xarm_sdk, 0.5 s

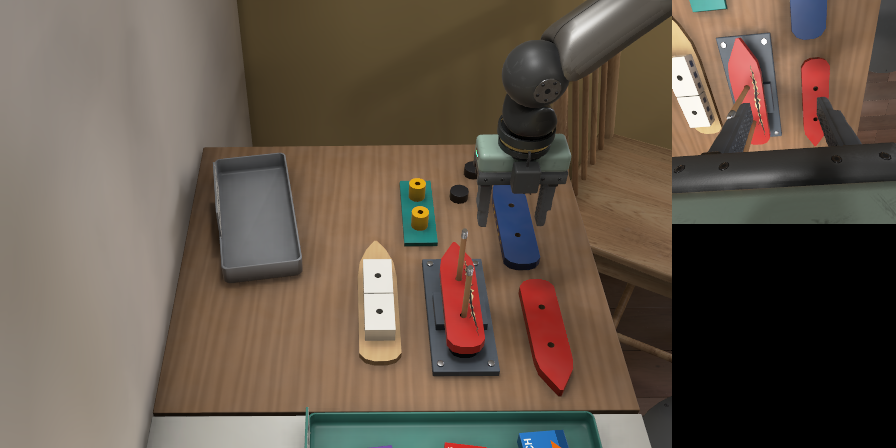R 528 8 162, 0 0 -100, -100 -1 0, 66. Base. Camera 743 828 929, 2 -72 -69, -100 -1 -2
arm.set_servo_cartesian([528.3, 7.7, 161.8, 180.0, 0.0, -89.6])
arm.set_gripper_position(511)
base.move(0.0, 0.0, 0.0)

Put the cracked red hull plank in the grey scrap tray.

arm.set_servo_cartesian([581.4, 102.4, 139.1, 179.9, 0.0, -89.6])
base.move(-0.2, 0.0, 0.0)
